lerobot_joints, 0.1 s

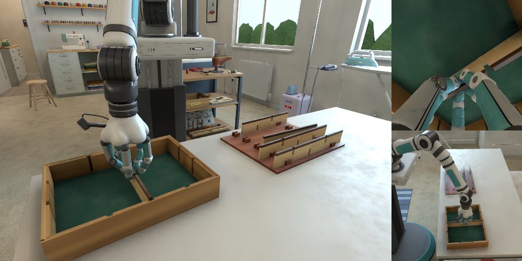R joints 18 54 92 -3 32 -118, 616 -185 57, -1 -3 -100, -21 98 -3, 6, tips 0 -1 145, 9 -2 148, 8 14 145, -7 14 145, -9 -2 148. Torso joints 791. Base. Camera 1113 -179 366, -87 29 -39, 32 95 0
{"j1.pos": 18.3, "j2.pos": 54.1, "j3.pos": 92.4, "j4.pos": -2.9, "j5.pos": 32.4, "j6.pos": -117.7, "grip.pos": 4, "thumb_x.pos": 0.0, "thumb_y.pos": -1.2, "thumb_z.pos": 144.7, "index_x.pos": 9.3, "index_y.pos": -2.0, "index_z.pos": 148.0, "middle_x.pos": 7.5, "middle_y.pos": 13.9, "middle_z.pos": 144.9, "ring_x.pos": -6.6, "ring_y.pos": 14.2, "ring_z.pos": 144.8, "little_x.pos": -9.3, "little_y.pos": -1.7, "little_z.pos": 147.7, "t1.pos": 791.3, "forward.pos": 0.0, "left.pos": 0.0, "turn_left.pos": 0.0}

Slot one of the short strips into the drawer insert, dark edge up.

{"j1.pos": 18.2, "j2.pos": 55.0, "j3.pos": 92.0, "j4.pos": -3.0, "j5.pos": 31.8, "j6.pos": -117.5, "grip.pos": 16, "thumb_x.pos": 2.0, "thumb_y.pos": 24.8, "thumb_z.pos": 122.7, "index_x.pos": -27.3, "index_y.pos": 9.0, "index_z.pos": 112.7, "middle_x.pos": 0.5, "middle_y.pos": -18.1, "middle_z.pos": 122.9, "ring_x.pos": -4.6, "ring_y.pos": -18.9, "ring_z.pos": 124.8, "little_x.pos": 27.4, "little_y.pos": 8.3, "little_z.pos": 113.6, "t1.pos": 791.3, "forward.pos": 0.0, "left.pos": 0.0, "turn_left.pos": 0.0}
